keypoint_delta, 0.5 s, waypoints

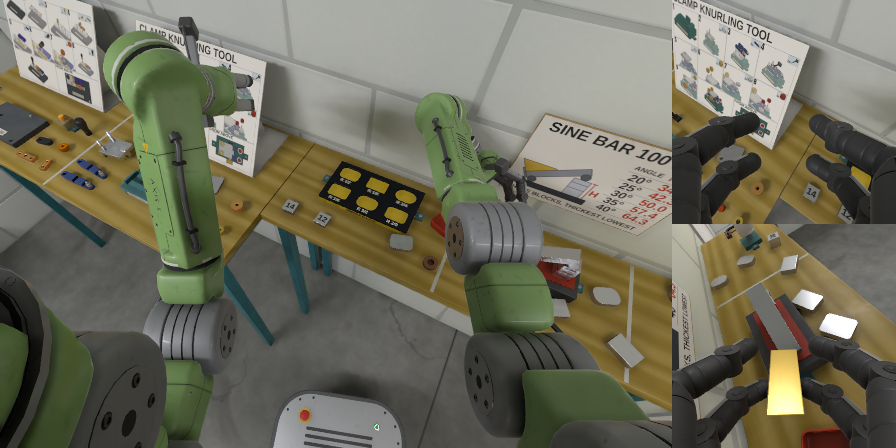R 361 577 395, 63 59 -50, -75 30 -60, 38, tips 19 -27 147, 18 27 147, -18 18 145, -18 -18 145. L -198 372 503, -5 63 77, 100 0 7, 37, tips 18 26 147, 18 -27 146, -18 -26 147, -18 27 147. Base. Camera 722, 0 84 54, 100 0 0

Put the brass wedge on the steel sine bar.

R531539456534446526564415494t500501500i500500500m500487495r500512495 L500500500495500499504500500t500500500i500500500m500500500r500500500 B500500500
